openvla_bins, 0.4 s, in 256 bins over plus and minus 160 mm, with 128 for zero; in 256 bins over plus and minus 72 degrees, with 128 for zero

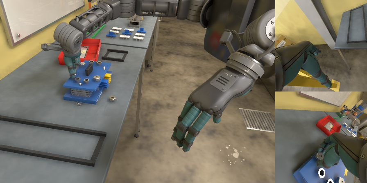R -277 -79 883, -5 83 56, -22 -55 80, 26, tips 12 25 124, 24 65 124, 6 65 125, -10 43 55. L 129 77 443, -5 83 56, 85 -26 46, 96, tips 15 12 123, 21 -106 124, 4 -106 125, -12 -107 122. Base. Camera 533, 5 -83 -56

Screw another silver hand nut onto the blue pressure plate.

128 129 128 131 67 86 88 128 125 128 128 129 128 128 131 128 128 128 128 128 128 128 128 128 128 255 128 128 128 128 128 128 128 128 128 128 128 128 128 128 128
